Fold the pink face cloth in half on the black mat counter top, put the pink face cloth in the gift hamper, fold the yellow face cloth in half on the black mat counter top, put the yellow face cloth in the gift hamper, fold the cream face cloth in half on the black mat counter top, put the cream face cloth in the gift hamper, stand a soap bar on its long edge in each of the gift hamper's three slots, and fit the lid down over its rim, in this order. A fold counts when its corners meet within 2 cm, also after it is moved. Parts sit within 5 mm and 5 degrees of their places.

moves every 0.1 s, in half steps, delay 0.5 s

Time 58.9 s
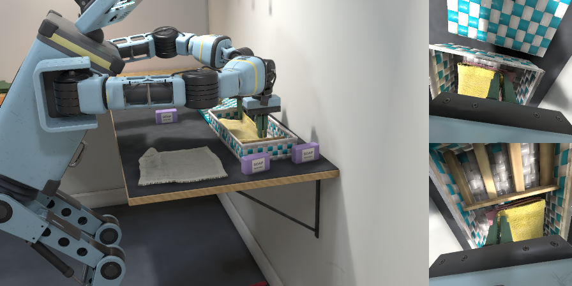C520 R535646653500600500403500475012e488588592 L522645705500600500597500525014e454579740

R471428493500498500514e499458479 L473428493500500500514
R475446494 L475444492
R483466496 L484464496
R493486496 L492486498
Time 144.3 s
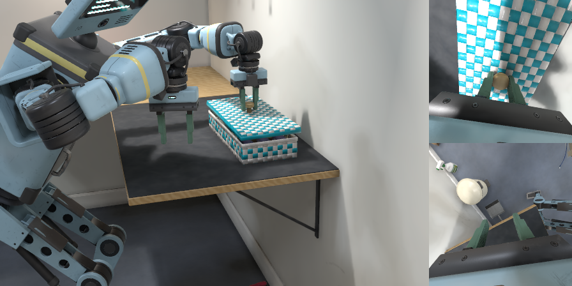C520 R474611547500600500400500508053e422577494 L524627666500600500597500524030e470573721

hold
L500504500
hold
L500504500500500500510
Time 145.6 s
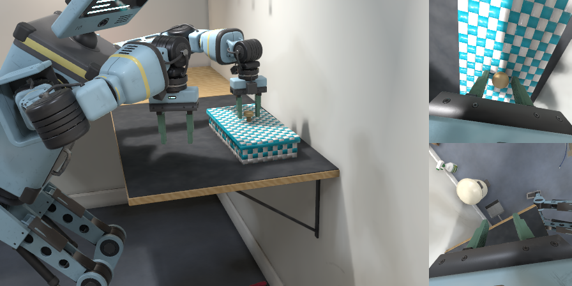C520 R474611547500600500400500508053e422576494 L524630665500600500597500524060e470574721

L427462503500500500503
L446474501
L467484500
L485494501
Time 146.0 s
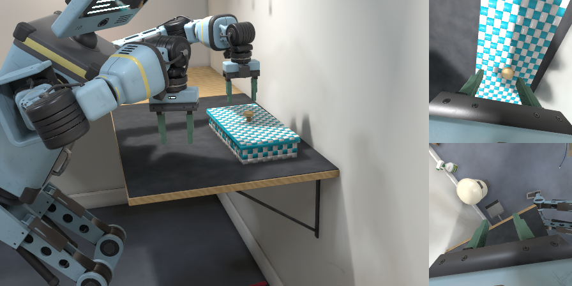C520 R474611547500600500400500508053e422576494 L514616666500600500597500524077e466566727

hold
hold
hold
hold
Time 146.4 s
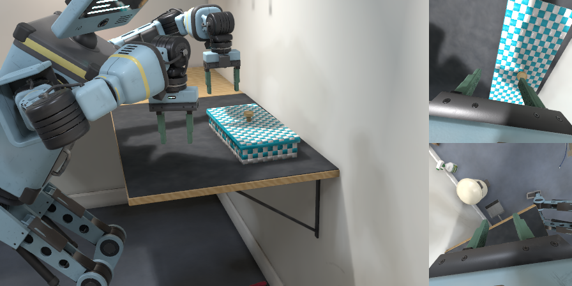C520 R474611547500600500400500508053e422577494 L502610666501600500597499524080e462562732

hold
hold
hold
hold
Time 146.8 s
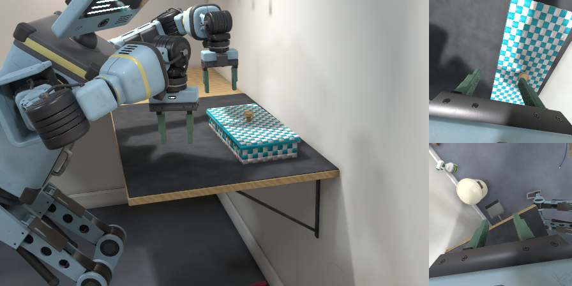C520 R474611547500600500400500508053e422577494 L501609666500600500597500524080e462562733

hold
hold
hold
hold
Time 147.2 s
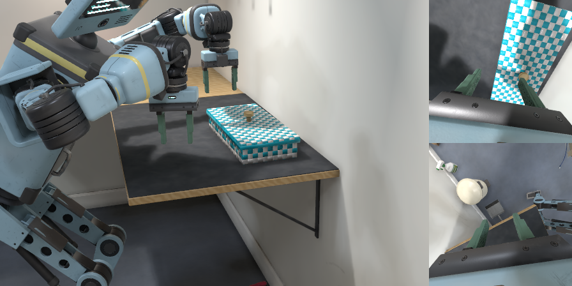C520 R474611547500600500400500508053e422577494 L501609666500600500597500524080e462562733

done
